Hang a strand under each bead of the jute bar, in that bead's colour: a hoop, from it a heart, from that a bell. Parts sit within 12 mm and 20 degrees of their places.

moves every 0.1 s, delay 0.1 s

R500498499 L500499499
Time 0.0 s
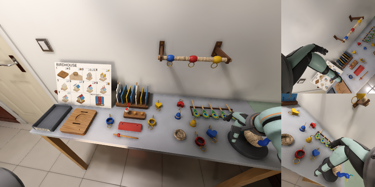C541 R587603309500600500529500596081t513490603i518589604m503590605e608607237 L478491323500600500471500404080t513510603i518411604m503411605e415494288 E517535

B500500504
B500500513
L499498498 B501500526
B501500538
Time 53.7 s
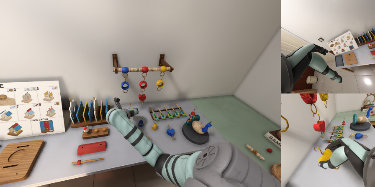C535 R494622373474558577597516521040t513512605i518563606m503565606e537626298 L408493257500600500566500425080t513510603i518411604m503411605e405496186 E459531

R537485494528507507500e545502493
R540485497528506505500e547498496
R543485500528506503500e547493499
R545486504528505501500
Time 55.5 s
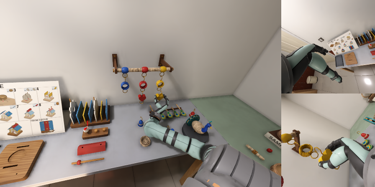C535 R539603386479459589598498522040t513512605i518563606m503565606e583613303 L408493257500600500566500425080t513510603i518411604m503411605e404496186 E459531

hold
hold
hold
R500498502
R499498505e497497507
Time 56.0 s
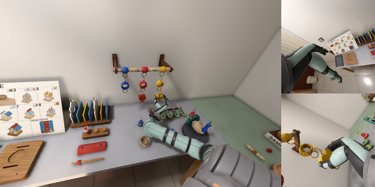C535 R539603386479459589598498522040t513512605i518563606m503565606e583614303 L408493257500600500566500425080t513510603i518411604m503411605e404496186 E459531

R498498509500501499500e495496510
R497499512
R497500511498500499500
R498501508495500499500
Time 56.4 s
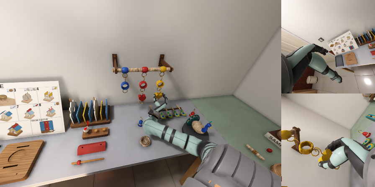C535 R538603390480459589598497521040t513512605i518563606m503565606e581612306 L408493257500600500566500425080t513510603i518411604m503411605e404496186 E459531

R500503503491500498500t501512498i499493498m501496498
R501504499489500497500
R501503497491500498500
R500501497495500499500
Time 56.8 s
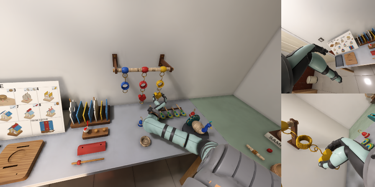C535 R537606392479470593598497521040t513512604i518563605m503565605e582611307 L408493257500600500566500425080t513510603i518411604m503411605e404496186 E459531

hold
R500499499499500500500
hold
hold
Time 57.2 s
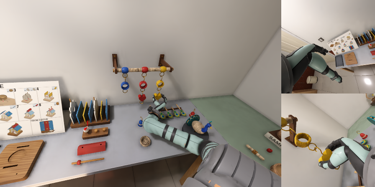C535 R537607392479475595598497521040t513512604i518564605m504565605e582611306 L408493257500600500566500425080t513510603i518411604m503411605e404496186 E459531

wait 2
R500499499t500506500i499496500m500498500
R500500499t500499500i500499500m500499500
Ri500501500m500501500
Rt500499500i500502500m500502500
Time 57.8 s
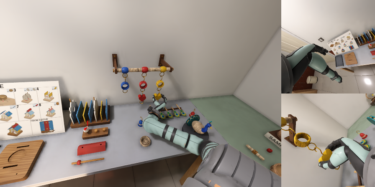C535 R537607392479475595598497521041t513511605i518564605m503565605e582612306 L408493257500600500566500425080t513510603i518411604m503411605e404496186 E459531

Rt500499500i500503500m500503500
Rt500498500i500503500m500503500
Rt500493500i500509500m500508500
Rt500494500
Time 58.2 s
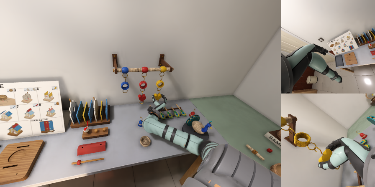C535 R537607392479475595598497521045t513509604i518567605m503568605e582612306 L408493257500600500566500425080t513510603i518411604m503411605e404496186 E459531

hold
Rt500501500i500501500m500501500
R501498497t500496500i500505500m500505500
R502498493t500490500i500510500m500510500
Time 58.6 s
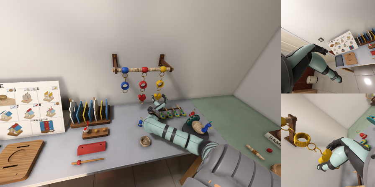C535 R537607392479475595598497521058t513504605i518574605m503574605e582612306 L408493257500600500566500425080t513510603i518411604m503411605e404496186 E459531

R503499486500501499500t500487499i500510500m500513500
R505500477499501498500m500510500
R506501472495504496500i500505499
R506503471492507492500
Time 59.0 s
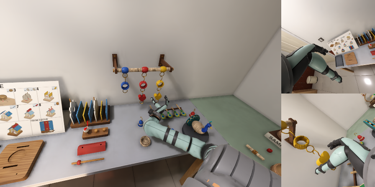C535 R539607386479477595598496520080t512493604i518585605m503586605e585613302 L408493257500600500566500425080t513510603i518411604m503411605e404496186 E459531

R506507474488511488500
R505509479484514486500i500501500
R506511481481515487500
R507512482479515489500
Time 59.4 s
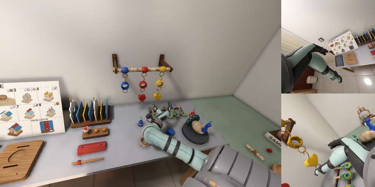C535 R541611376490494599598485509081t512491604i518588604m503588605e582620292 L408493257500600500566500425080t513510603i518411604m503411605e404496186 E459531

R509512483478515492500e474518479
R511512483476513495500
R512511484475511499500
R513511485474508503500
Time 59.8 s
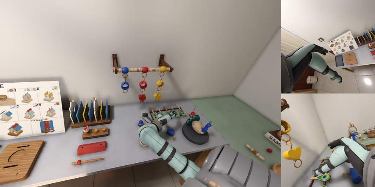C535 R546619368515531594595470495081t513491604i518588605m503588605e572628281 L408493257500600500566500425080t513510603i518411604m503411605e404496186 E459531

R514510486473505505500
R515509488472502507500e484505495
R515508489473500509500e489502502
R515506490473497510500e483503502
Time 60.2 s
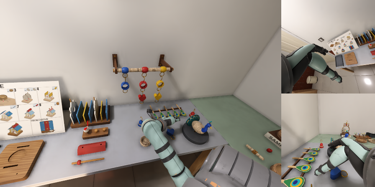C535 R553625361518567572597475499081t513491604i518588605m503588605e562632276 L408493257500600500566500425080t513510603i518411604m503411605e404496186 E459531

R514506491474495510500e476503503
R512507491476495509500e472502506
R509509493480495507500
R506512495485495506500
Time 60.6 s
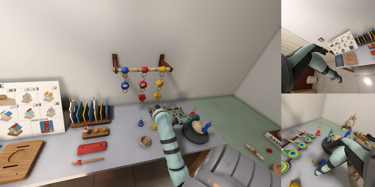C535 R558629356503591541599492511081t513491604i518588605m503588605e553633277 L408493257500600500566500425080t513510603i518411604m503411605e404496186 E459531

R504512497491497503500
R502509499496499501500
R501505500
hold
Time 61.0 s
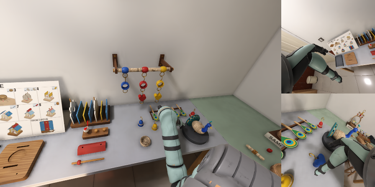C535 R559635355495597526599500517081t513491604i518588605m503588605e551633278 L408493257500600500566500425080t513510603i518411604m503411605e404496186 E459531

R500499499
R500499499
Rt500501500i500499500m500499500
R501504500t500509501i500493501m500493500
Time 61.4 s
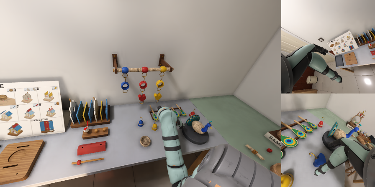C535 R559635355496597526599500517081t513491604i518588605m503588605e551633277 L408493257500600500566500425080t513510603i518411604m503411605e404496186 E459531

R500512502t500515501i500488501m500488500
R500518502t500514500i500487500m500487500
R500520502t500511500i500489500m500488500e520498497
R500517502t500511500i500490500m500488500e521497500
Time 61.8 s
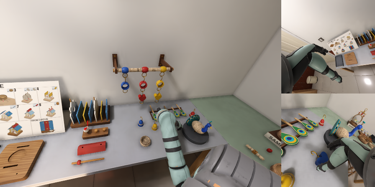C535 R559641356496597526599500517061t513503605i518577606m503578605e555633276 L408493257500600500566500425080t513510603i518411604m503411605e404496186 E459531

R501511501i500488500m500488500e517497502
R501505500t500507500i500494500m500495500e510498502
Rt500499500i500499500m500501500e503499501
Rt500504500i500499500m500501500
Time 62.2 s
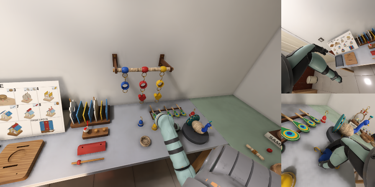C535 R559646356496597526599500517041t513512605i518566606m503566605e562632276 L408493257500600500566500425080t513510603i518411604m503411605e404496186 E459531

Rt500508499i500496499m500498500
Rt501512498i499493499m500496499
hold
Rt501511498i499492499m500495499
R501499500
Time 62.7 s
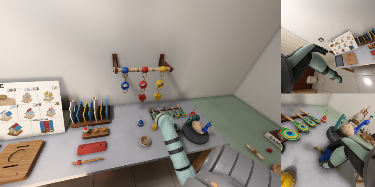C535 R559647356496597526599500517040t513514604i518566605m503566605e563632276 L408493257500600500566500425080t513510603i518411604m503411605e404496186 E459531

hold
Ri500492499
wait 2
R501496499
R500491499
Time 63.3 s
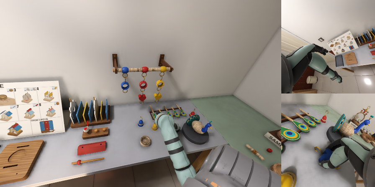C535 R559647357496597526599500517040t513513604i518565605m503566605e563632276 L408493257500600500566500425080t513510603i518411604m503411605e404496186 E459531

R497483497502501500500
R492475494505503500500
R482469490510505500500
R472468487516506500500
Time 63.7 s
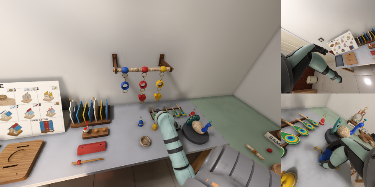C535 R558640355496596529599500515040t513513604i518565605m503566605e559632276 L408493257500600500566500425080t513510603i518411604m503411605e404496186 E459531

R461470487522507499500e479503489
R454473489526508498500e484501492
R452477494528506498500
R452479500529503499500
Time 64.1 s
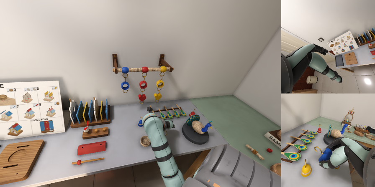C535 R542627351502582557600495503040t513513604i518565605m503566605e550634273 L408493257500600500566500425080t513510603i518411604m503411605e404496186 E459531

R454481505529500499500
R457483508529498499500
R460485511529496500500
R462486513529494501500e506493531
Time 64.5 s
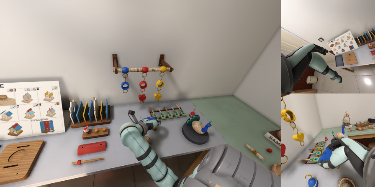C535 R522618354504550587600493499040t513513604i518565605m503566605e549633278 L408493257500600500566500425080t513510603i518411604m503411605e404496186 E459531

R465487513528492501500e505491533
R467487514528491502500t499511499
R469488515528490503500
R470488516528489503500
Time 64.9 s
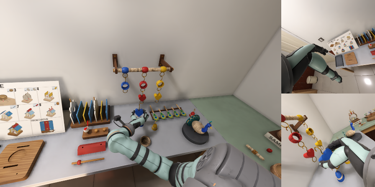C535 R505611360495509599600494506040t513513604i518565605m503566605e550629293 L408493257500600500566500425080t513510603i518411604m503411605e404496186 E459531

R472489517526490504500
R475490518524491505500
R480492519518492503500
R485493518512494502500t502512498
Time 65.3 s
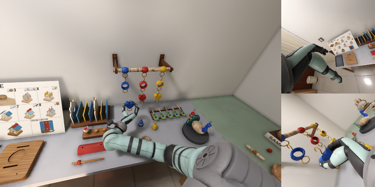C535 R492605367482469593598495517040t511513605i518565605m503566605e547621308 L408493257500600500566500425080t513510603i518411604m503411605e404496186 E459531

R492495513507497501500
R497497508
R500498504500499500500
hold
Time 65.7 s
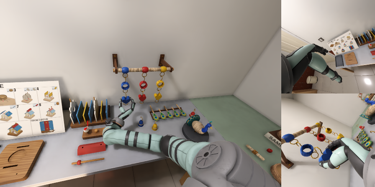C535 R488603373478457588597494522040t512513604i518565605m503566605e543616315 L408493257500600500566500425080t513510603i518411604m503411605e405496186 E459531

hold
hold
R500499502
R499499506500501500500
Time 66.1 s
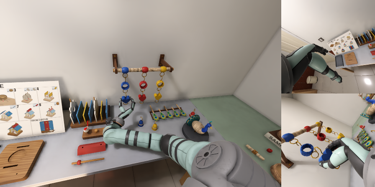C535 R487603374477457588597494523040t512513604i518565605m503566605e543616315 L408493257500600500566500425080t513510603i518411604m503411605e404496186 E459531

R498499510
R498500513500501500500e491491510
R498500512498501500500
R499501510495500499500
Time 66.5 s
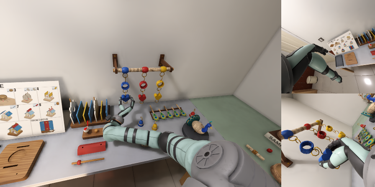C535 R486603378478457588598494521040t512513604i518565605m503566605e541613318 L408493257500600500566500425080t513510603i518411604m503411605e405496186 E459531

R500503505492500498500
R500505500489500497500
R501504497490500498500
R502502497494500499500
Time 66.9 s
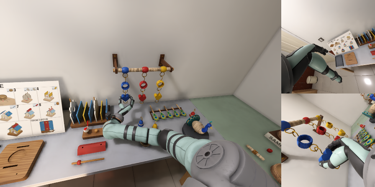C535 R486606381478468592597494522040t512513604i518565605m503566605e541612319 L408493257500600500566500425080t513510603i518411604m503411605e405496186 E459531

hold
hold
hold
R500499499t500506500i500496500m500498500
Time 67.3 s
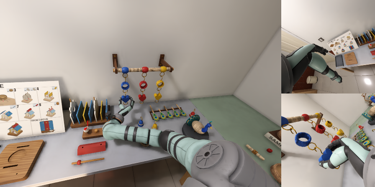C535 R486607381477473594597494522040t512513604i518565605m503566605e542613318 L408493257500600500566500425080t513510603i518411604m503411605e405496186 E459531

R500500499t501500500i500499500m500499500
Rt500499500i500501500m500501500
Rt500499500i500502500m500502500
Rt500498500i500503500m500503500
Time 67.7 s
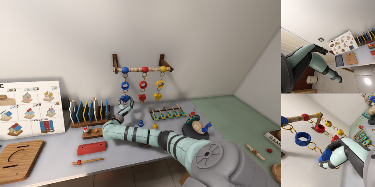C535 R486607381477473594597494522041t513512605i518566606m503566605e542613318 L408493257500600500566500425080t513510603i518411604m503411605e405496186 E459531

Rt500497500i500503500m500503500
Rt500492500i500508500m500508500
Rm500506500
Rt500495500
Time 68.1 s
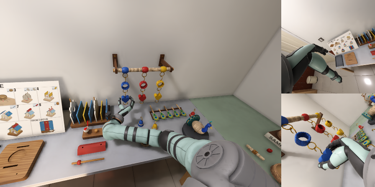C535 R486607381477473594597494522053t513507605i518572606m503572605e542613318 L408493257500600500566500425080t513510603i518411604m503411605e405496186 E459531

hold
R502498497t500495500i500505500m501505500
R502498494t500492500i500507500m501508500
R504499489499500500500
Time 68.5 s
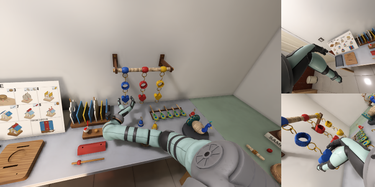C535 R486607380477473594597494522063t513501605i518578606m503577605e542613318 L408493257500600500566500425080t513510603i518411604m503411605e405496186 E459531

R507501483497500500500
R511503481494501500500
R517506485488502501500e514509489
R521512488481502501500e517508489
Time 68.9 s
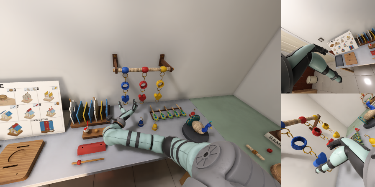C535 R490609374478481596598496522074t513496605i518582606m504582605e546617314 L408493257500600500566500425080t513510603i518411604m503411605e405496186 E459531

R524517489476502500500e518509485
R526520485473502498500e518512479
R527522477472501497500e516518467
R528522474474500496500e513520459
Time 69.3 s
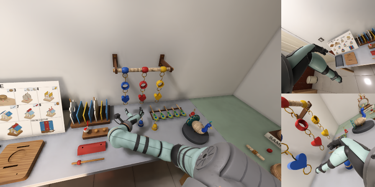C535 R501619368480519596598502520074t513496605i518582606m504582605e554622307 L408493257500600500566500425080t513510603i518411604m503411605e404496186 E459531

R529523477477500494500
R526523485481500494500
R520521495486500495500
R513517502492500497500
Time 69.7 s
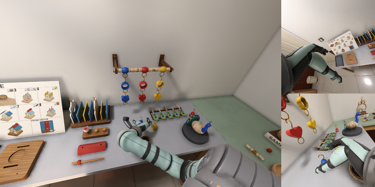C535 R512630359482550585598501520074t513496605i518582606m504582605e561628292 L408493257500600500566500425080t513510603i518411604m503411605e404496186 E459531

R506511505
R501506504
hold
hold
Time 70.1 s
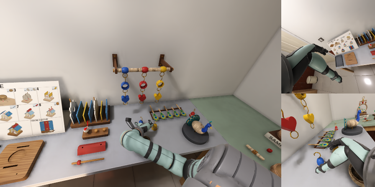C535 R514635361483554582598500520074t513496605i518582606m504582605e565627293 L408493257500600500566500425080t513510603i518411604m503411605e404496186 E459531

R501498499
hold
R500503503t500505500i500495500m500494500
R498511508500499500500t500510500i500490500m500489500
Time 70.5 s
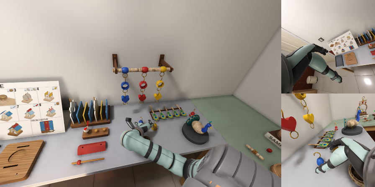C535 R514636361483554582598500520074t513496605i518582606m504582605e565627293 L408493257500600500566500425080t513510603i518411604m503411605e404496186 E459531

R497517513t500511500i500489500m500488500
R498519514500499500500t500510500i500490500m500488500e501492516
R498516512t500510500i500489500m500488500
R499510508t500510500i500489500m500488500
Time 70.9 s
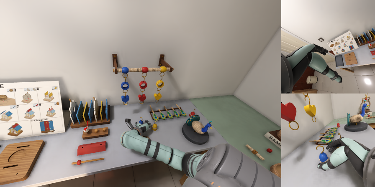C535 R513644367483554582598500521049t513508605i518569606m504568605e565624298 L408493257500600500566500425080t513510603i518411604m503411605e404496186 E459531

R500505503t500509500i500488500m500488500
R500501501t500510500i500494500m500495500
Rt500510500i500493500m500495500
Rt500502499i500497499m500499499
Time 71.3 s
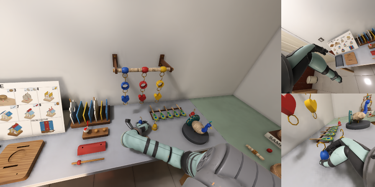C535 R513646369482554582598500521027t513518605i518558606m504558606e564623300 L408493257500600500566500425080t513510603i518411604m503411605e404496186 E459531

Rt500504498i499495498m500496498
Rt500506498i499495498m500495498
Rt500508498i500497499
R500496499t500510498i500495499m500494499
